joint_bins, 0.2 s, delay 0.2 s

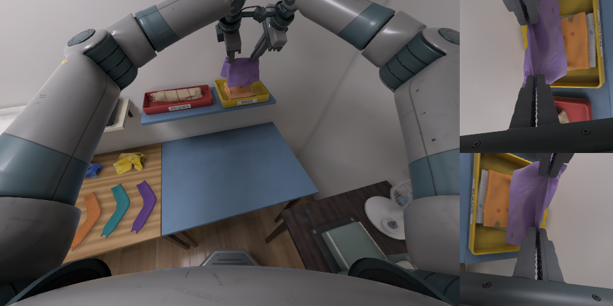R joints 99 25 -83 70 85 -68 -62, 858 -107 543, 51 31 -80, 79 21 58, 4. L joints 97 9 -77 71 60 -86 -19, 832 -7 547, 60 -2 -80, -79 -19 -59, 4. Torso joints 868. Base. Head 0 52. Camera 134 -1 806, 62 0 -79, 0 -100 0

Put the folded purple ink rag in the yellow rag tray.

127 120 130 110 129 129 117 0 128 125 129 115 126 135 120 12 128 128 128 128 128 128
